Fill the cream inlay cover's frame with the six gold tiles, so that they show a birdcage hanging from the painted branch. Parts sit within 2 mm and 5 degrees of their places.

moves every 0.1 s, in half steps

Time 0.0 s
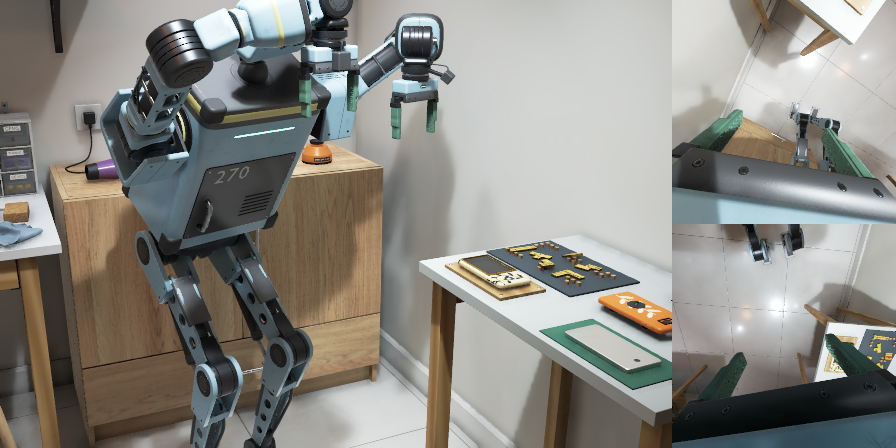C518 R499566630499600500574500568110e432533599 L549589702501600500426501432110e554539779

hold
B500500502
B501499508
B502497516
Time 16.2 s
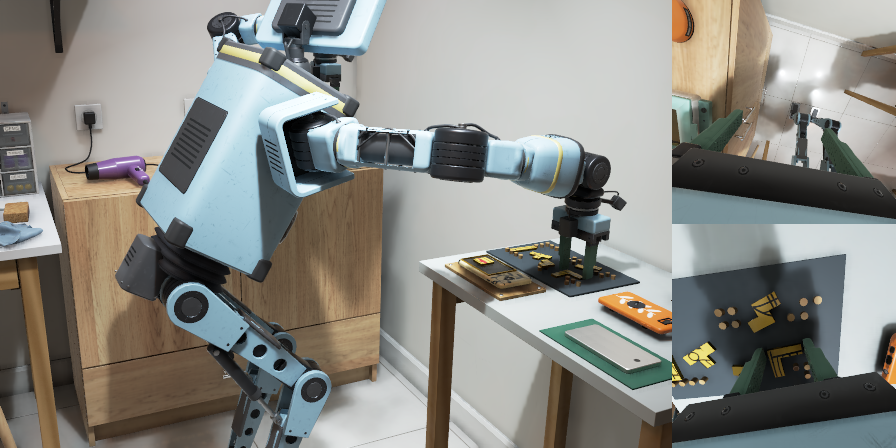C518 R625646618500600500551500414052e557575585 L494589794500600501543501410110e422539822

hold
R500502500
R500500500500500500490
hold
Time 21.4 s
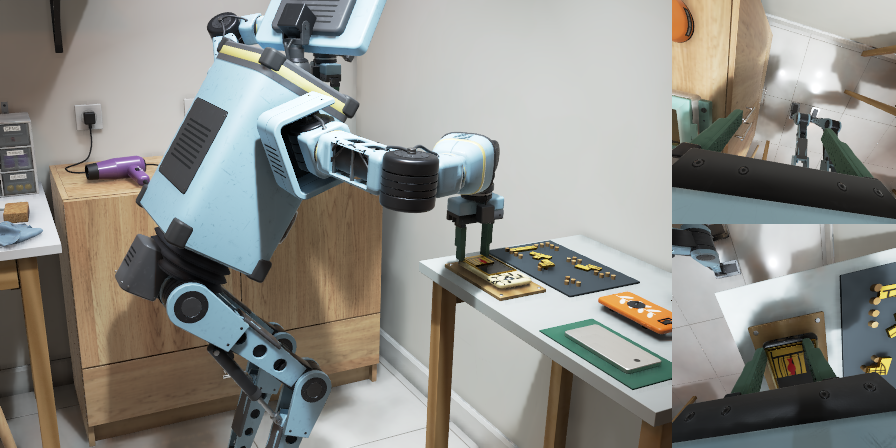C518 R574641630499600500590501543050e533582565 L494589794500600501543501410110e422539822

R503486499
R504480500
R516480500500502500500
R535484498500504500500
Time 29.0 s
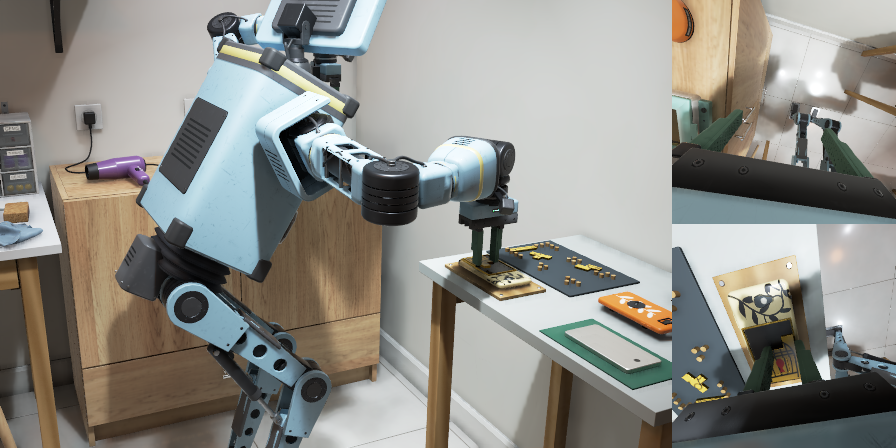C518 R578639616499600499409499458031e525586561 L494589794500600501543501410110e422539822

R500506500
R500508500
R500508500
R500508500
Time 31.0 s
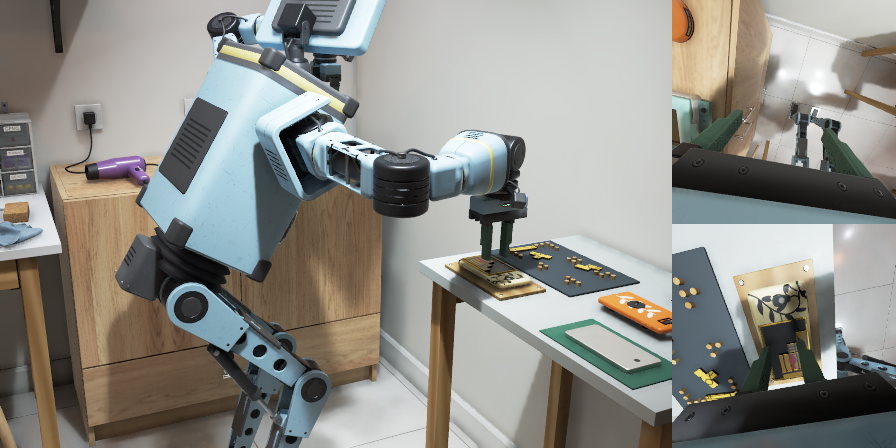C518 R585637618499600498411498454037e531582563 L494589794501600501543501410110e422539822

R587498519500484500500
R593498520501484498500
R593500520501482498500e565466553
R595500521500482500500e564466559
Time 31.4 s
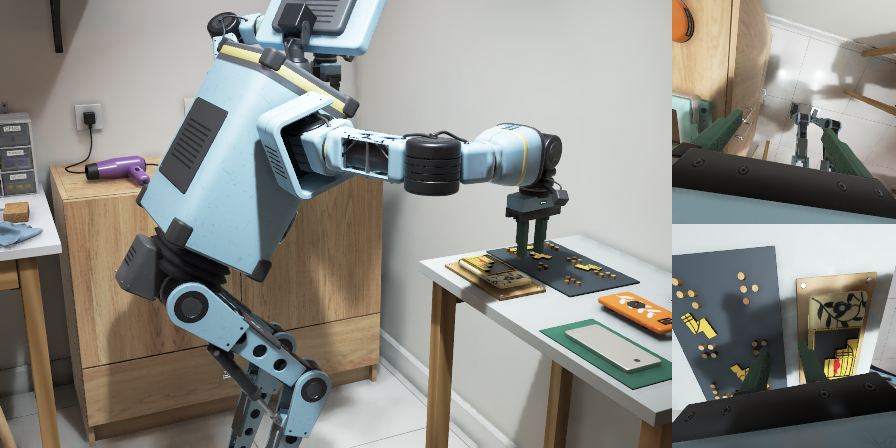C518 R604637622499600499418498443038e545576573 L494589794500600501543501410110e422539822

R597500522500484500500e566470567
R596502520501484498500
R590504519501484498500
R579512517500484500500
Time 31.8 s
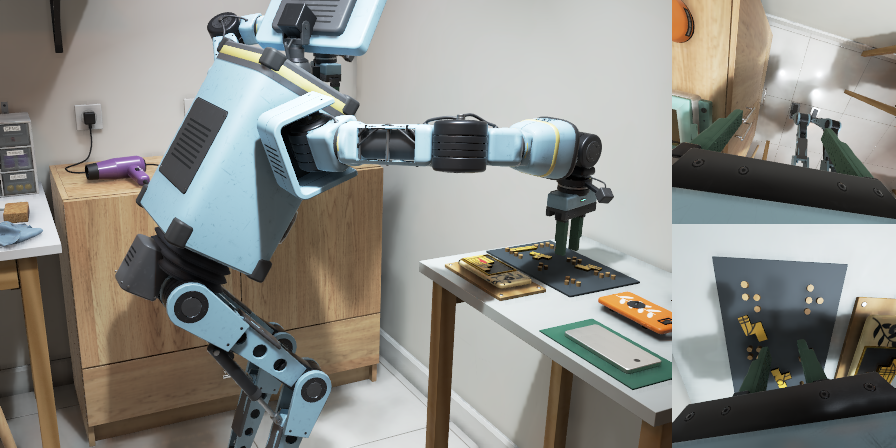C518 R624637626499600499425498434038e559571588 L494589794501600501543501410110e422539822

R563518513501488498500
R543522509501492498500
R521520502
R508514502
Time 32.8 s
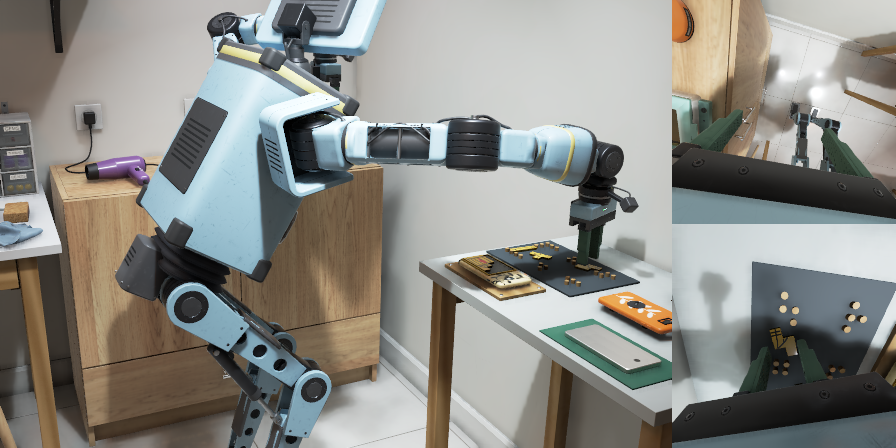C518 R635643628499600500430499429038e565574598 L494589794500600501543501410110e422539822

R498504499
R498506499499500497500
R498510499
R498512499
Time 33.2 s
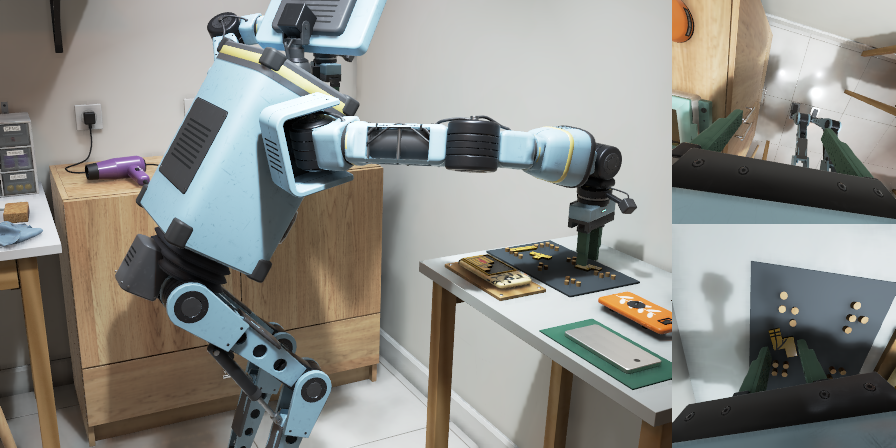C518 R634644628500600499430500429038e565574597 L494589794500600501543501410110e422539822

R500514500
R500512500
hold
R500502500
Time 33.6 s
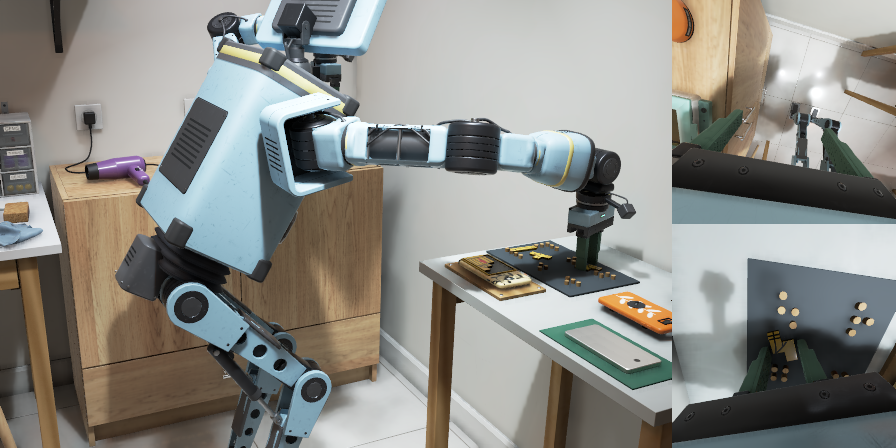C518 R634646628500600499430499429038e565575597 L494589794500600501543501410110e422539822

hold
R500502500500500500489
hold
R500500500
hold
R500500500500500500493
R500500500500500500504
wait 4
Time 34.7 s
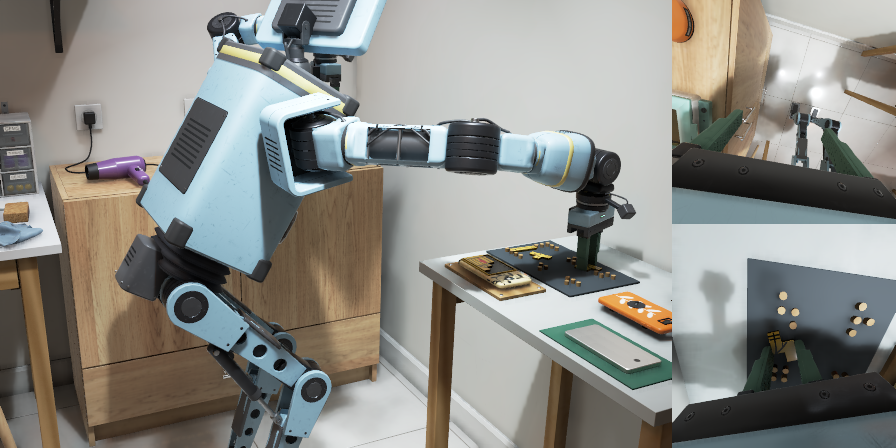C518 R634646628500600499430500429031e565575597 L494589794500600501543501410110e422539822

R500492500
R500482500
R498472499500496500500
R496466498500492500500
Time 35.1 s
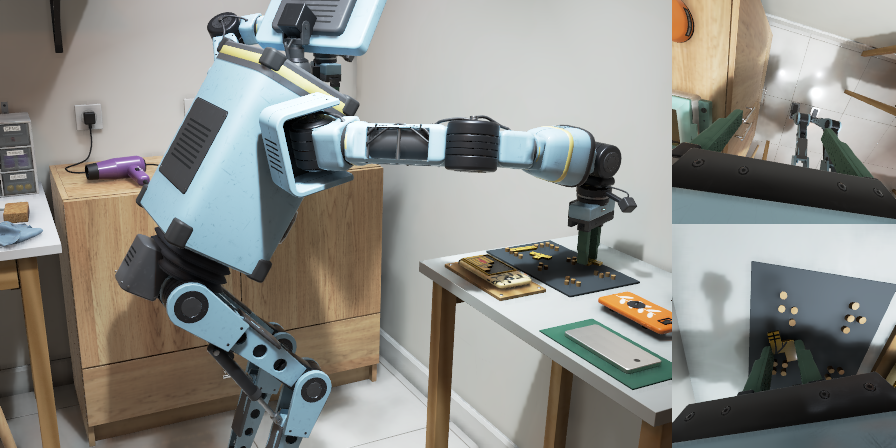C518 R634642628500600499431500428031e565574597 L494589794500600501543501410110e422539822

R488466498500478500500
R478470495500462500500
R464482490499442502500e479490468
R456492488499426502500e470494459
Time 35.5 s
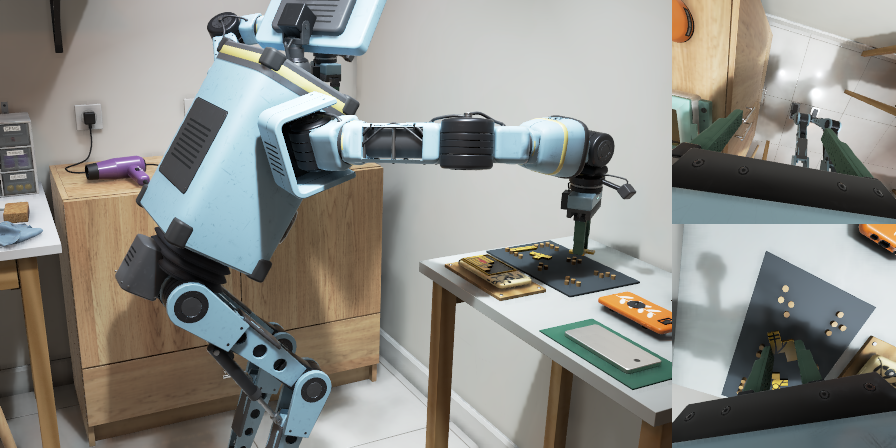C518 R628637627500600499459499409031e562572592 L494589794501600501543500410110e422539822

R450498487500416500500e469500456
R448502486500414500500
R448500486499412502500
R448500486499412502500
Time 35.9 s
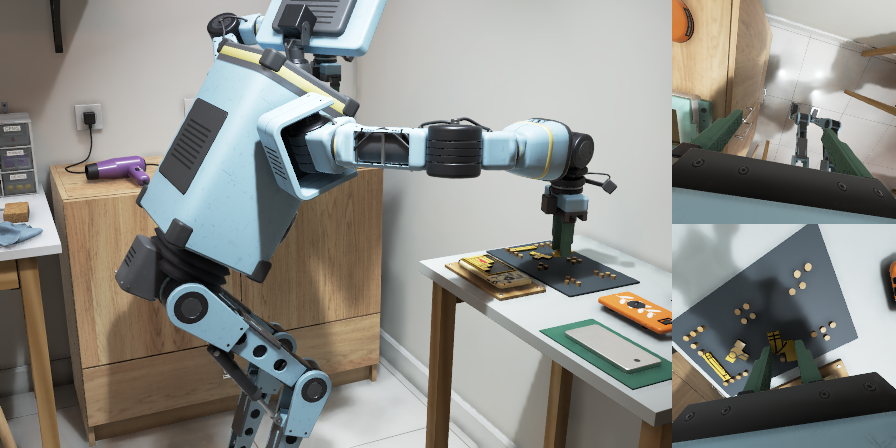C518 R617637624500600499522499402031e554573582 L494589794501600501543500410110e422540822

R448500488499412502500
R448500488500412500500
R448500486500412500500
R448502486499412502500
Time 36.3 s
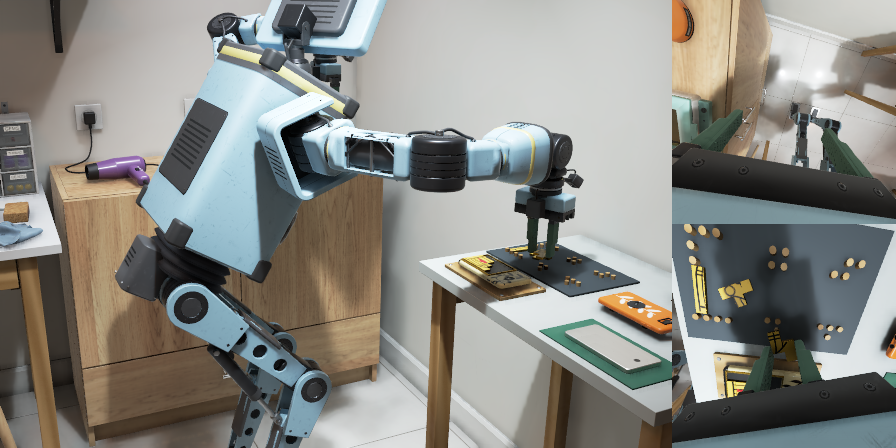C518 R606637621500600499577499436031e547576574 L494589794501600501543500410110e422540822

R448502486499412502500
R448500486499412502500
R448500486499412502500
R450500487499412502500
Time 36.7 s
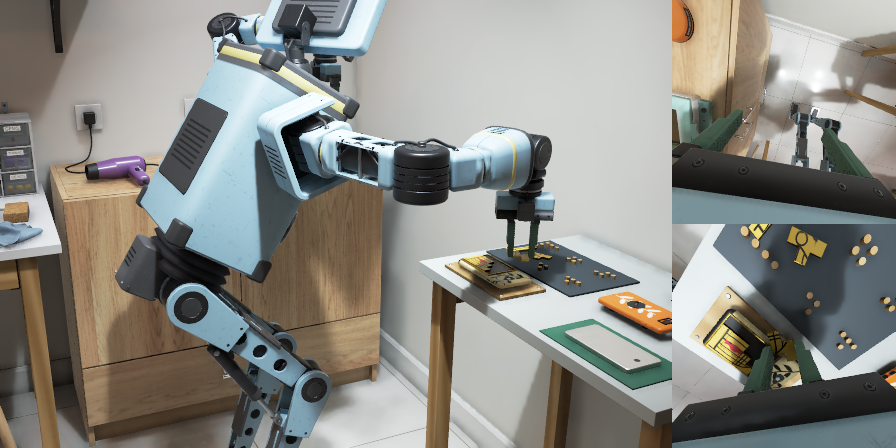C518 R595637618500600499600500496031e539580568 L494589794500600501543500410110e422540822

R454502489499420502500
R460504490499432502500
R472508492500452500500
R484508496500470500500
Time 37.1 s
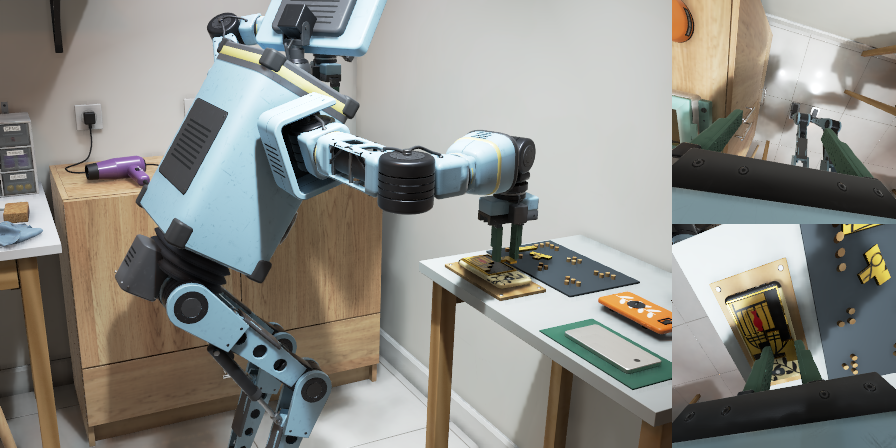C518 R588638616500600499592501539031e532582564 L494589794500600501543500410110e422540822

R492508498
R498506499500496500500
hold
hold
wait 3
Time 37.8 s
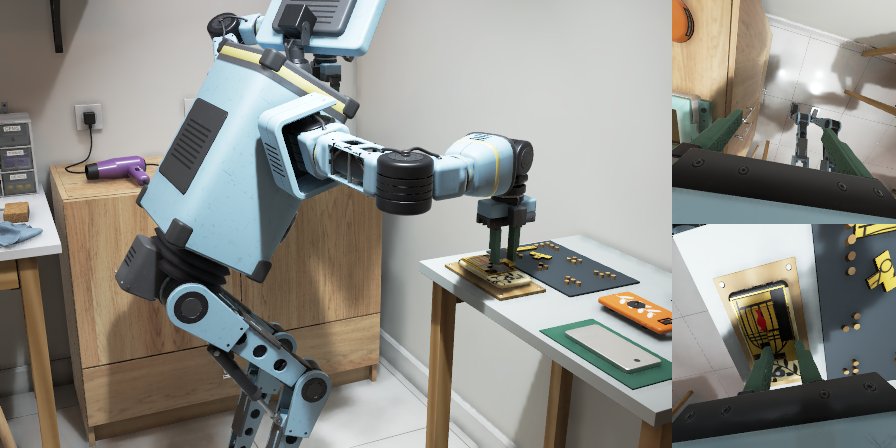C518 R587639616500600499591501542031e531582563 L494589794500600501543501410110e422540822

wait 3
R500502500502500501500
R498506499
R499506497501500503500
R500506500
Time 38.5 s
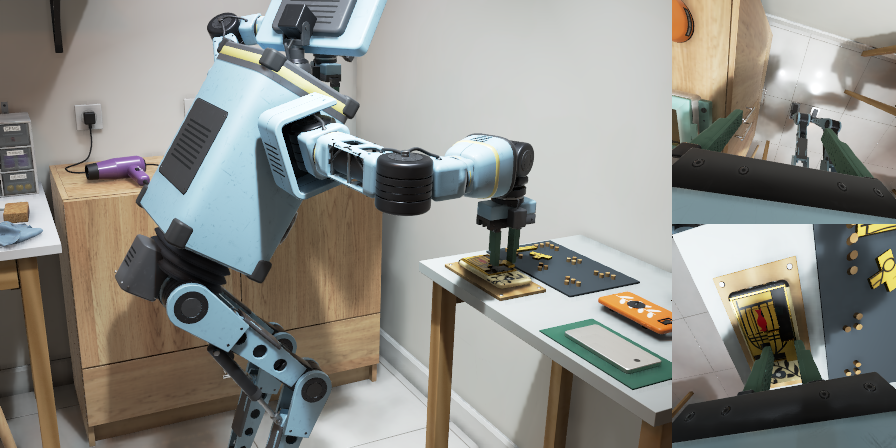C518 R587639616499600500591501542031e531583563 L494589794500600501543501410110e422540822

R500508500
R500508500
R500508500
hold
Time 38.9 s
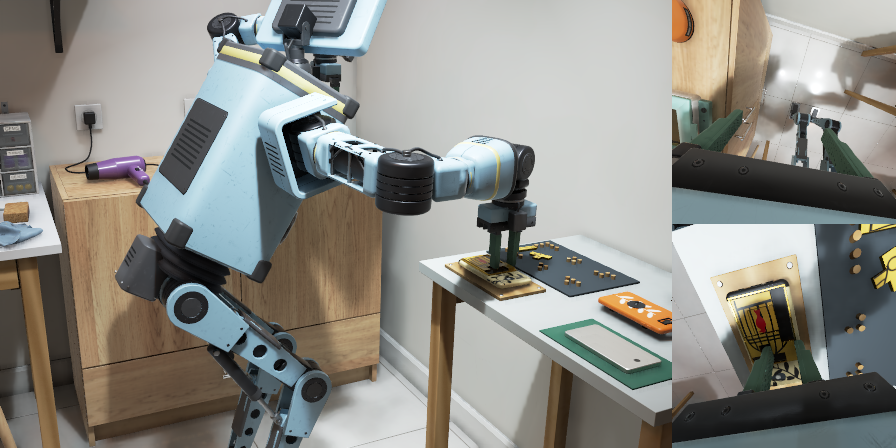C518 R587641616498600500591502542031e531583563 L494589794500600501543501410110e422540822

hold
hold
R500500500
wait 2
R500500500500502500510
R500500500500502500503
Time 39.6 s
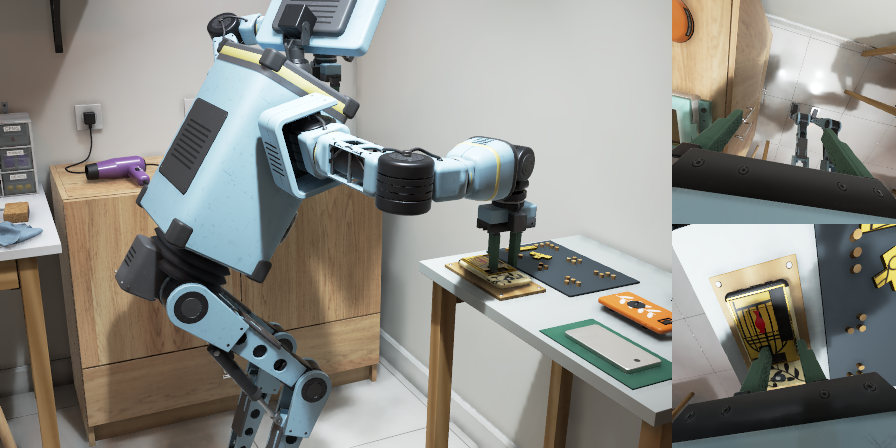C518 R587641616498600500591502542041e531583563 L494589794500600501543501410110e422540822

R500498500500500500500
R500492500
R502484501
R503480504500498500500
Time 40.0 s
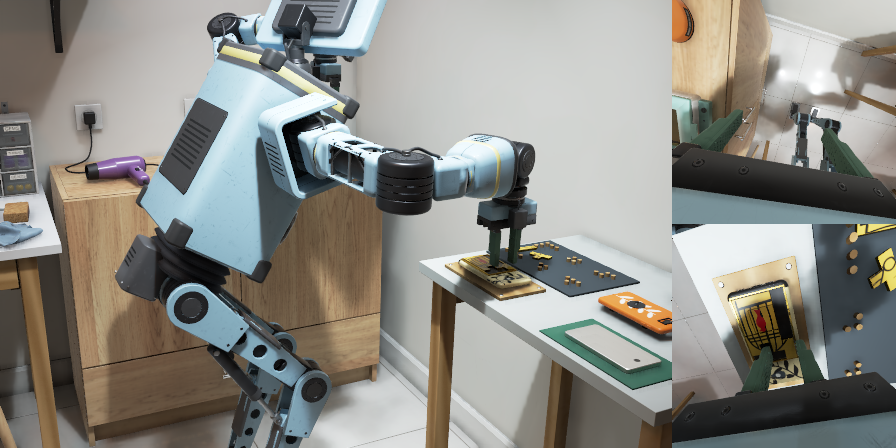C518 R587639616499600500591501542034e531582563 L494589794500600501543501410110e422540822

R511482513500494500500
R523488526500490500500
R538492543500482500503
R555496559500476500500
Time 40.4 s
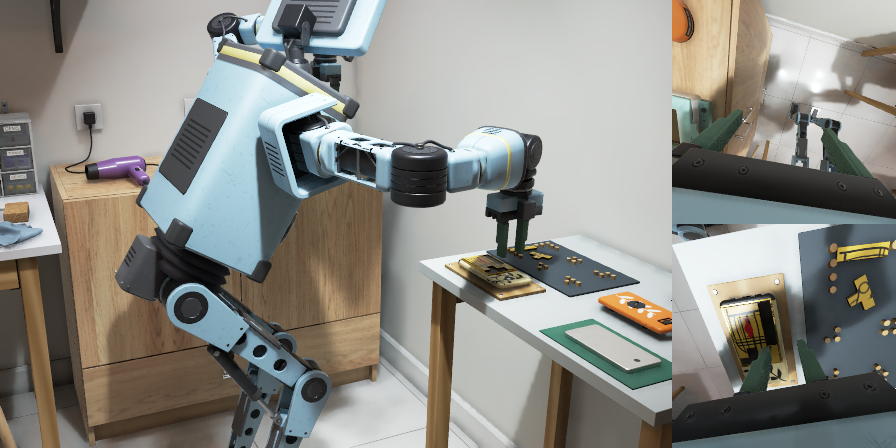C518 R593637623498600500586502551037e538580567 L494589794500600501543501410110e422540822

R565500569501472498500
R567502574501470498500
R564506571499470497500e571480567
R559512563499472497500e561484564
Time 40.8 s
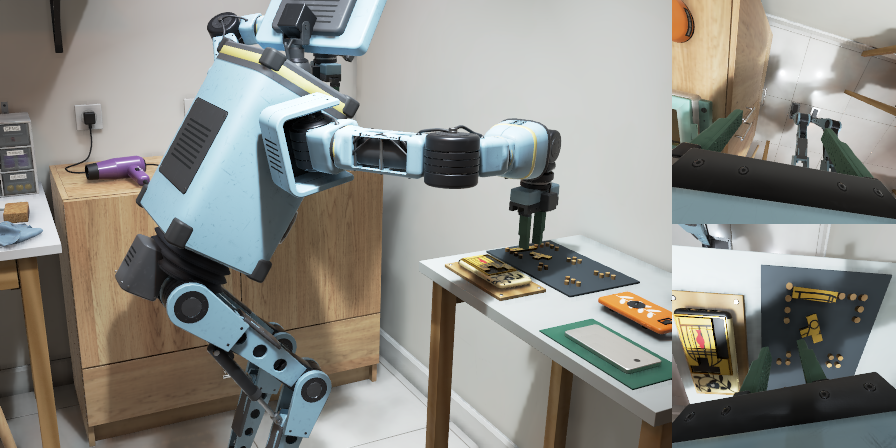C518 R607638638499600499573501569037e553576580 L494589794501600501543501410110e422539822

R546518550500480500500e546492554
R530522532500488500500e529500538
R516520517501492498500
R506516506
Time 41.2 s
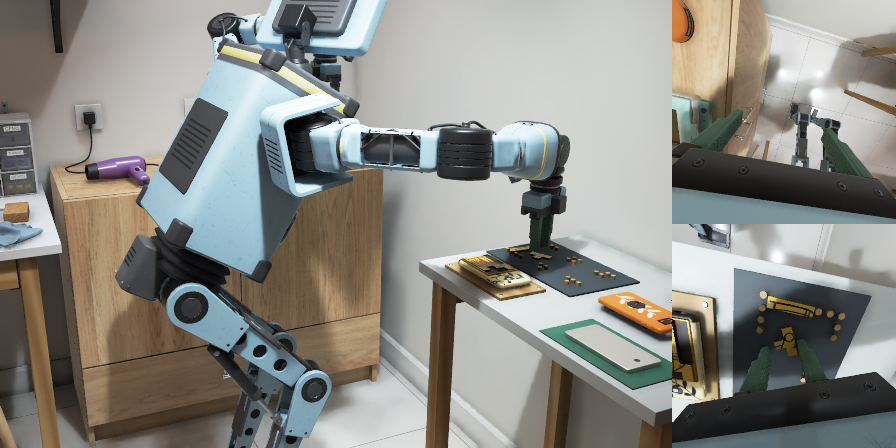C518 R613642644499600499566501575037e560576589 L494589794500600501543501410110e422540822

R502510501
hold
R500500500
hold
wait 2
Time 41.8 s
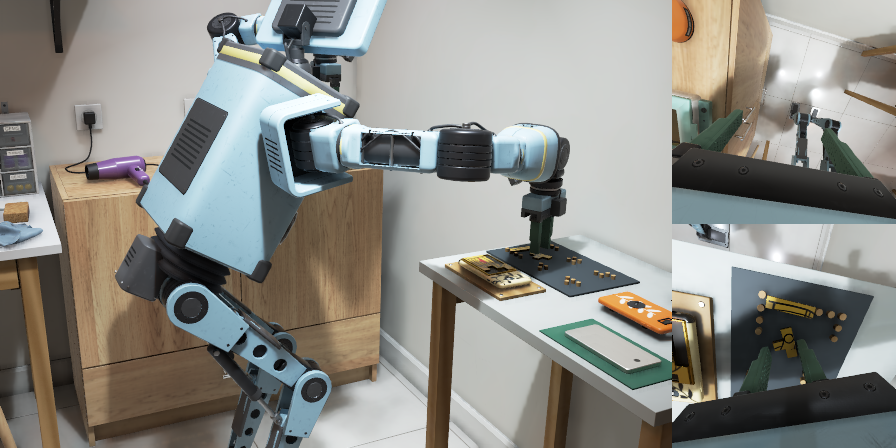C518 R613643644500600500566501575037e560576589 L494589794500600501543501410110e422540822

R500504500
R497508501
R497510501
R498512499
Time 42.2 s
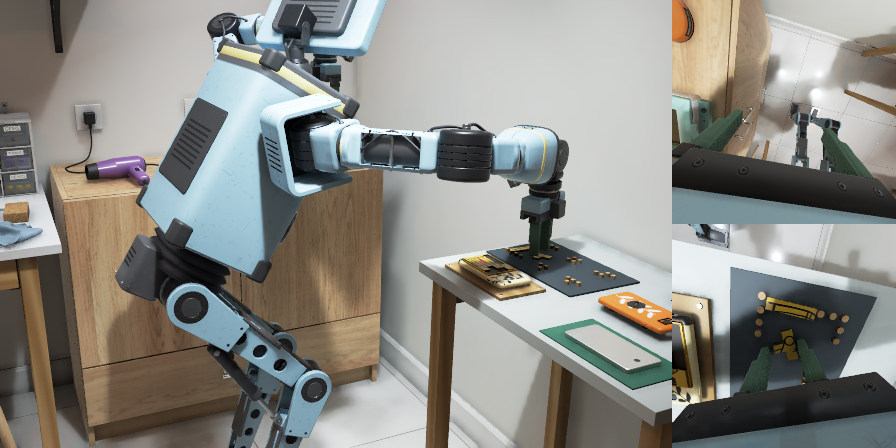C518 R613644644500600500566501575037e560576589 L494589794500600501543501410110e422540822

R500512500
R500510500
R500506500
R500504500
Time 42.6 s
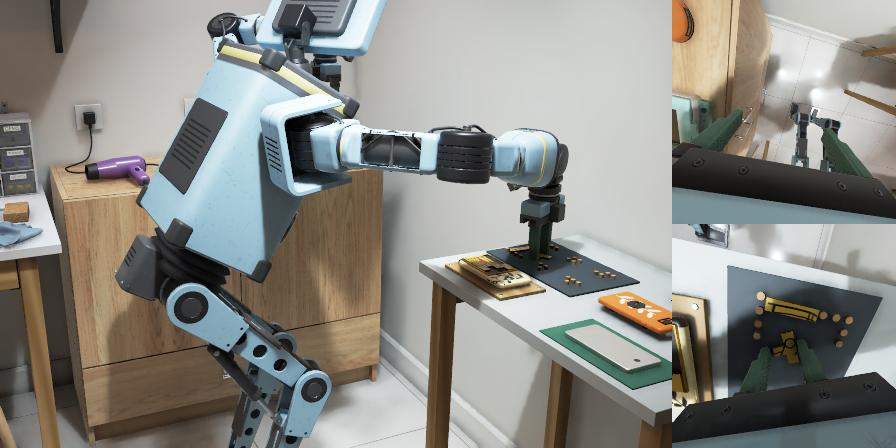C518 R613646644500600500566501575037e560577589 L494589794500600501543501410110e422540822

hold
hold
R500500500500500500490
hold
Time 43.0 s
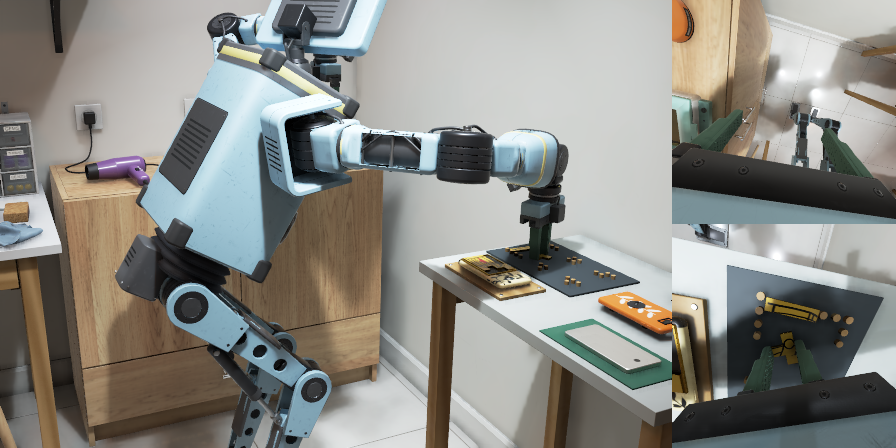C518 R613646644500600500566501575031e560577589 L494589794500600501543501410110e422540822

hold
hold
R500500500500500500494
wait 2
R500492500
R500482500
R500472500500502500500
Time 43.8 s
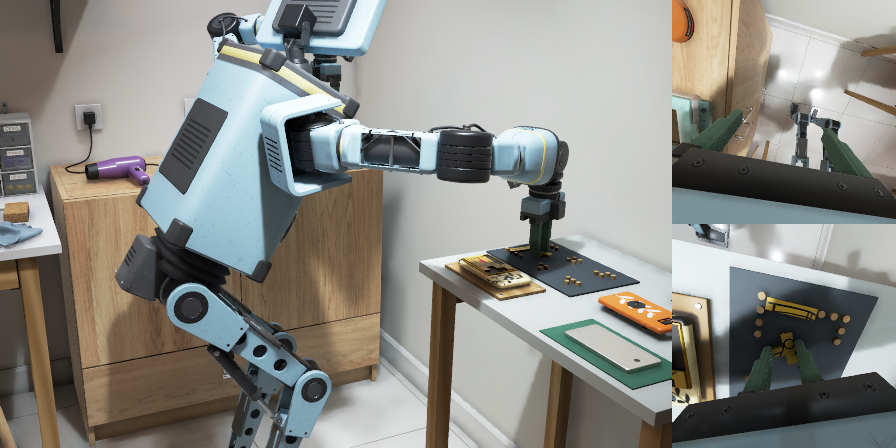C518 R613644644500600500566501575030e560577589 L494589794500600501543501410110e422540822

R497466496500506500500
R488464489500520500500
R479470480500536500500
R470482468500554500500
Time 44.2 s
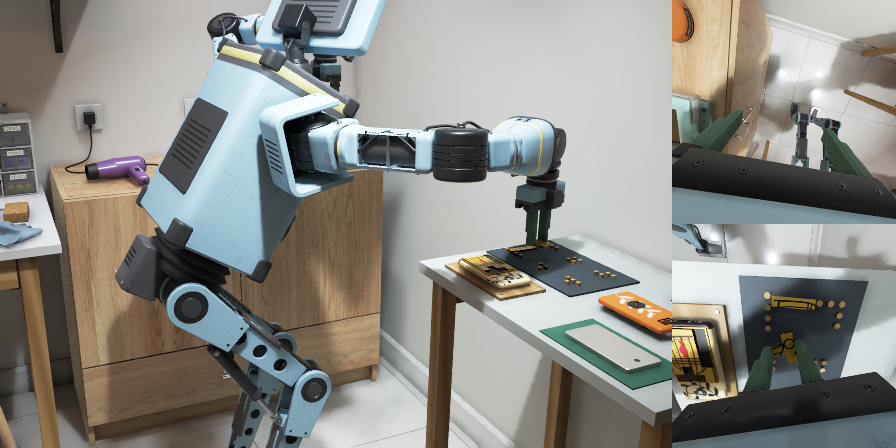C518 R610637641500600499580500560030e558575586 L494589794500600501543500410110e422540822

R463492460499570502500
R457498457501578503500
R456500456500580500500
R457502454500582500500
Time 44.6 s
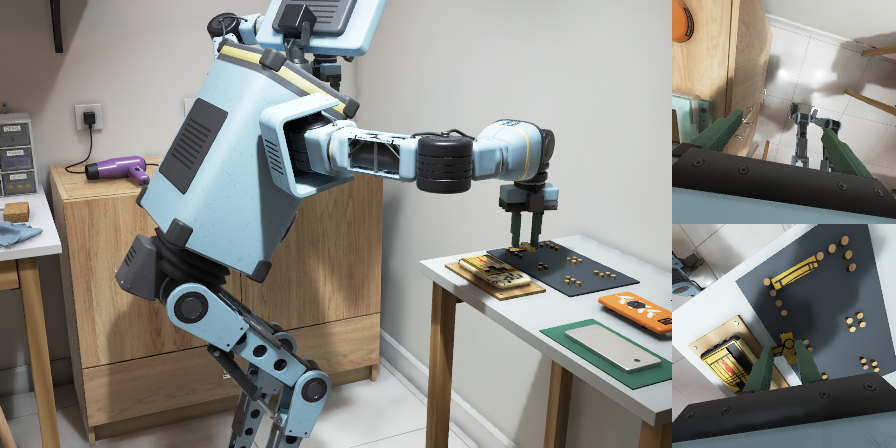C518 R601637632500600499600500507030e550577577 L494589794500600501543500410110e422540822

R457502454500582500500
R457500454499582502500
R456500456499582502500
R456502456500582500500
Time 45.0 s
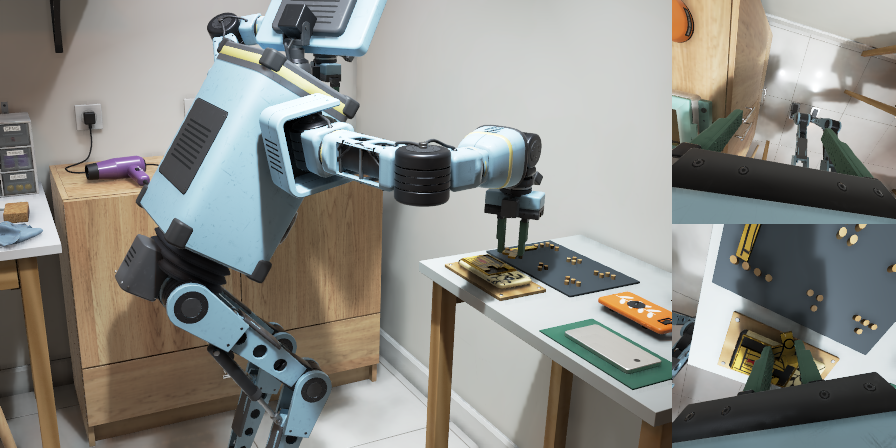C518 R591637622499600499586500449030e539580568 L494589794500600501543500410110e422540822

R457502454500580500500
R459502458499574502500
R466502466500564500500e458518477 Le500500500
R477506476500546500500
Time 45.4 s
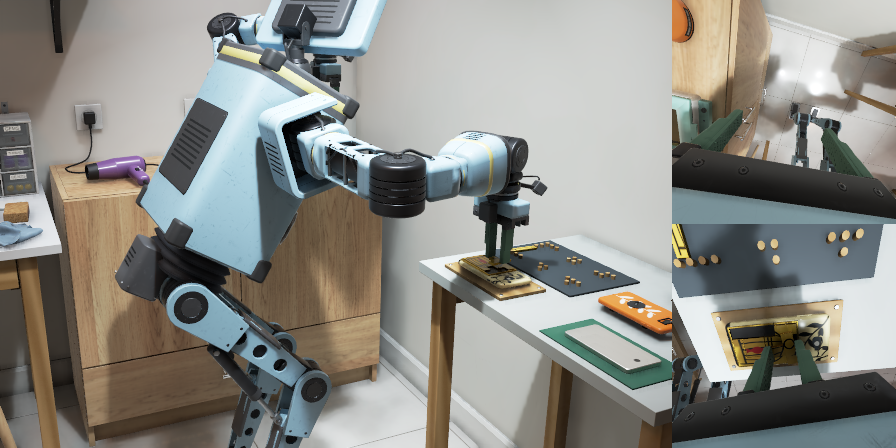C518 R583637614500600499550500413030e528583562 L494589794500600501543500410110e422540822

R487508486500528500500
R492508494499512502500
R498506499
hold
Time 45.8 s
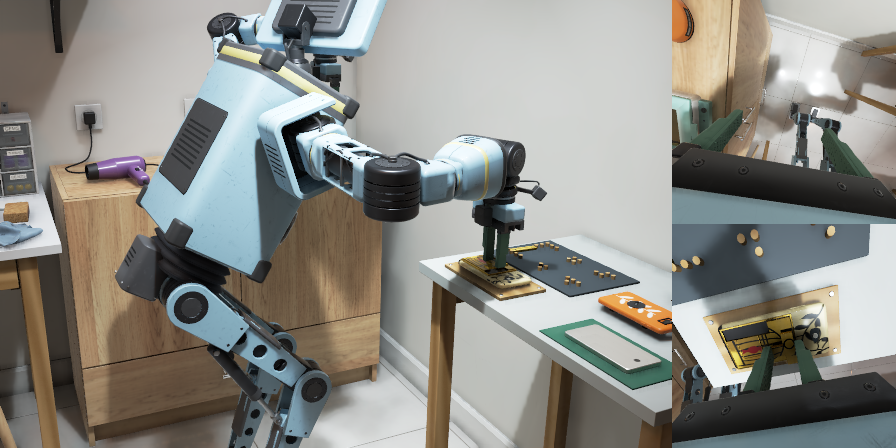C518 R582639613499600499542500409030e526584561 L494589794500600501543500410110e422540822

hold
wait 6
R501502498
hold
R500502500500502500500
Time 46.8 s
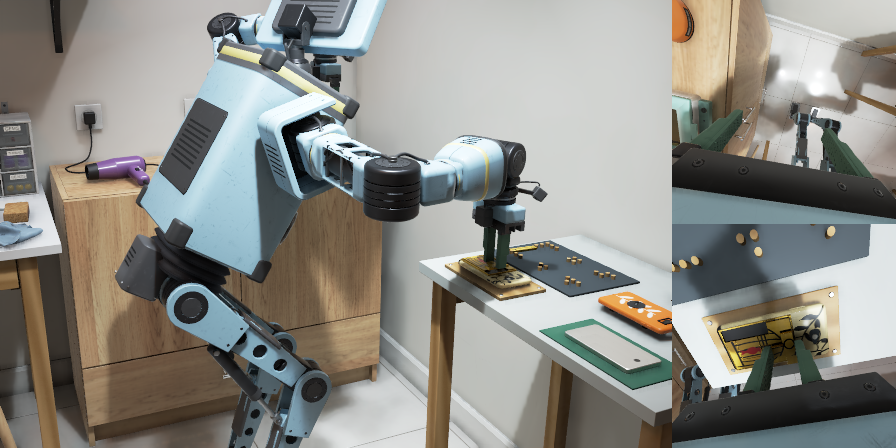C518 R582639612499600499542500409030e526584561 L494589794500600501543501410110e422540822

R500504500
R500506500
R500508500
R500508500
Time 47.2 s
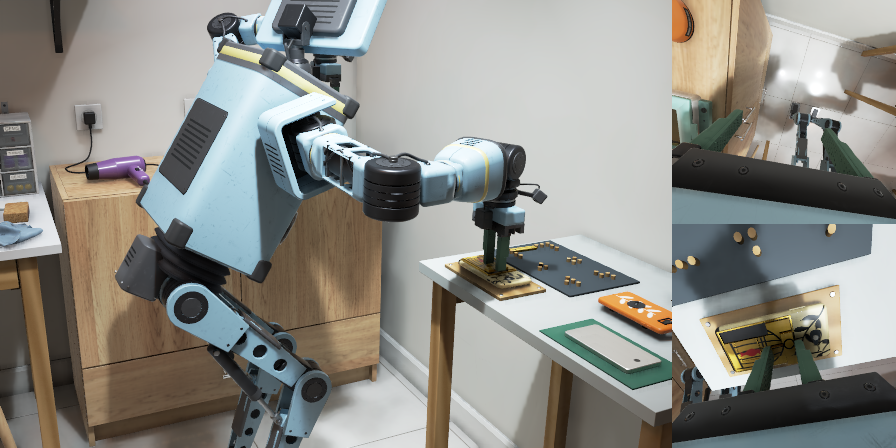C518 R582640612499600499542500409030e526584561 L494589794500600501543501410110e422540822

R500506500
hold
hold
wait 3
R500500500500500500510
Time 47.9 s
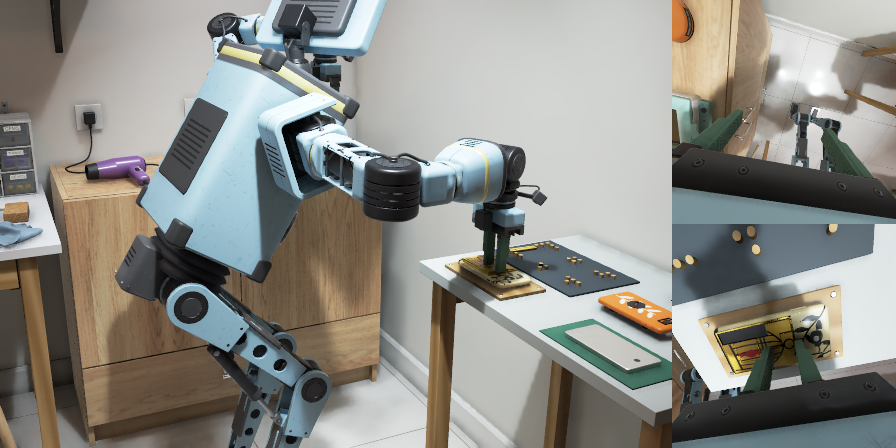C518 R582641612499600499542500409030e526584561 L494589794500600501543501410110e422540822

R500500500500500500504
R500498500
R500492500
R501486503
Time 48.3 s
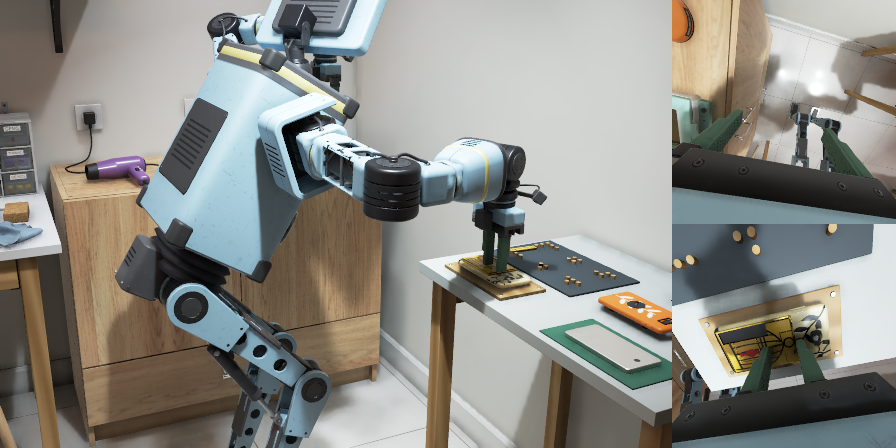C518 R582640612499600499542500409034e526584561 L494589794500600501543501410110e422540822

R503482504
R509484514
R518490530
R529494552500502500486
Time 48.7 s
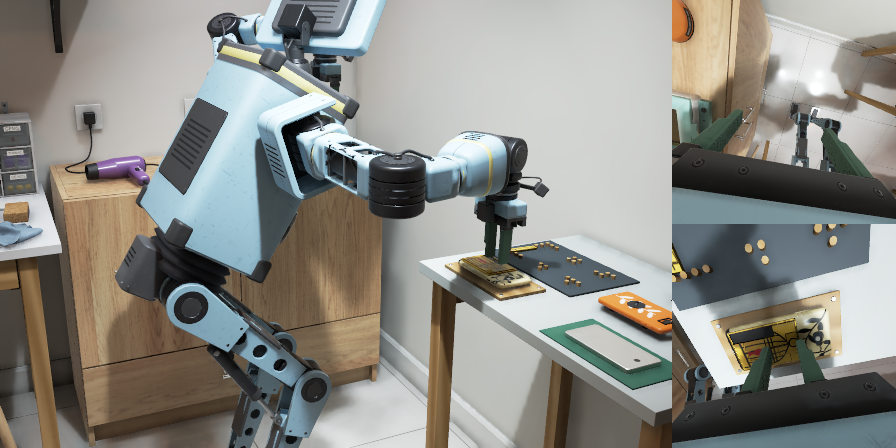C518 R584637616499600499542500409034e529583562 L494589794501600501543501410110e422540822

R541498572
R549500583500502500500
R550500588501504498500
R552500589e576474566
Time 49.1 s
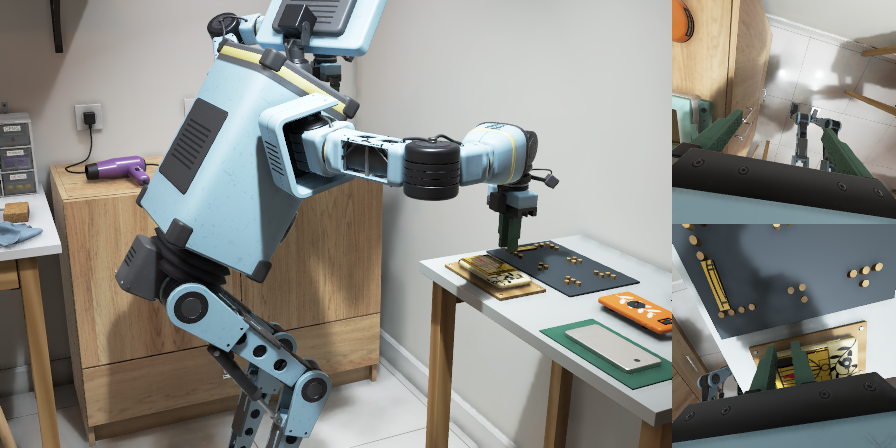C518 R594637632499600499540499408020e545578573 L494589794500600501543501410110e422540822

R551500591501502498500e571474574
R548506585500502500500e563482572
R544514575500504500500e554488569
R534518559e540496553
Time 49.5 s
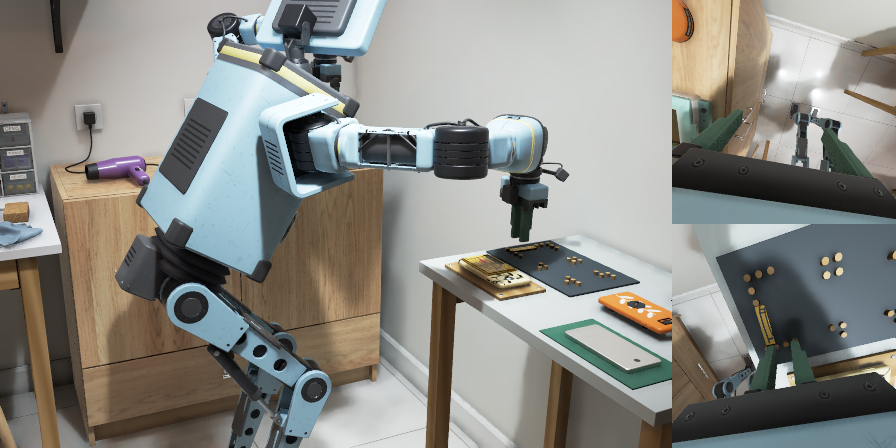C518 R604638650499600499538499407020e560574589 L494589794500600501543501410110e422540822

R524520540
R512522520501500498500
R505516507
R502510501
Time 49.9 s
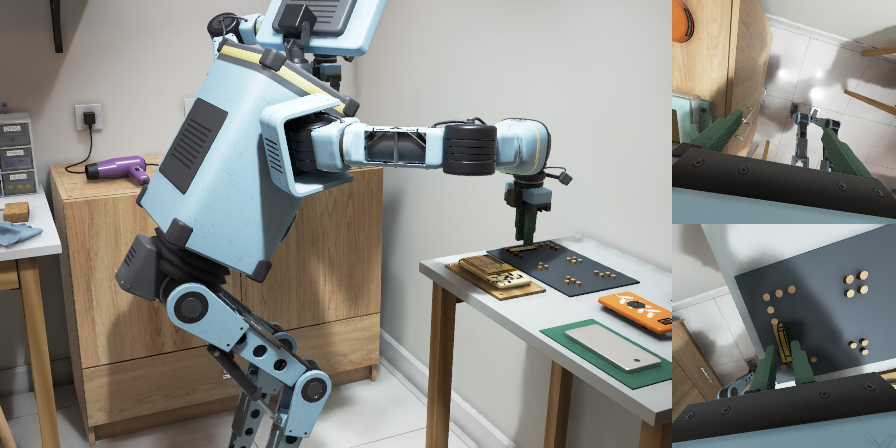C518 R607643656500600499537499407020e563575594 L494589794500600501543501410110e422539822

hold
hold
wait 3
R500502500
R499506502
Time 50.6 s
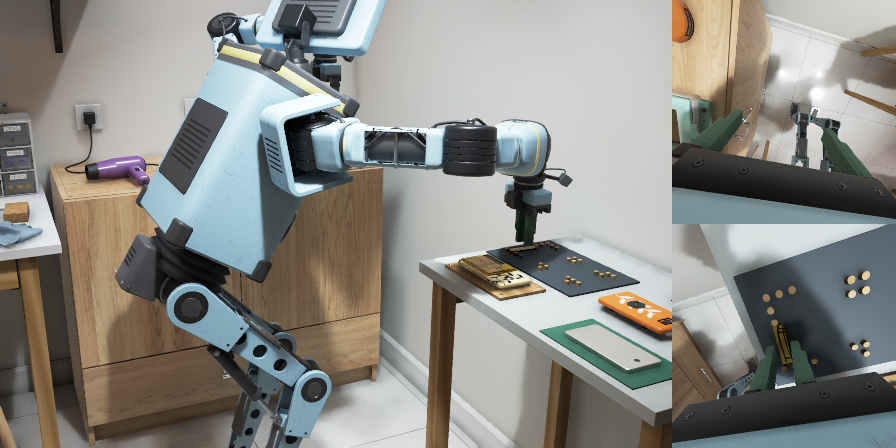C518 R607643656500600499538499407020e563575594 L494589794500600501543501410110e422540822

R499512502
R499512502
R500512500
R500510500
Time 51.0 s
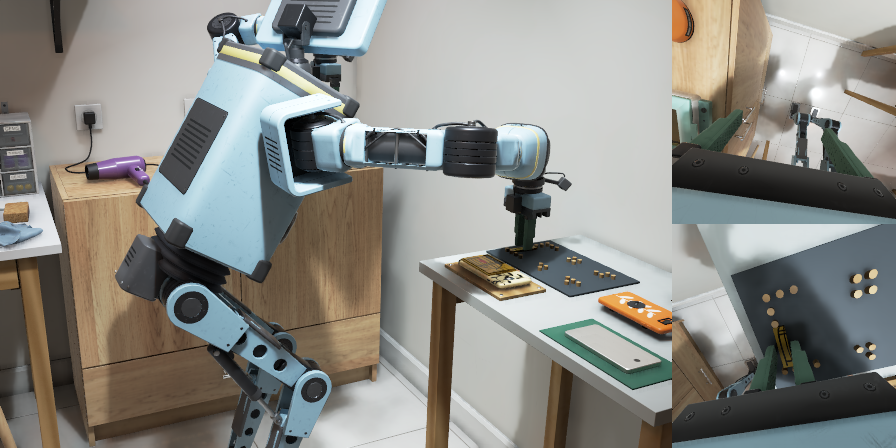C518 R607646656500600499538499407020e564576594 L494589794500600501543500410110e422540822

R500506500
R500502500
R500502500
R500502500500500500490
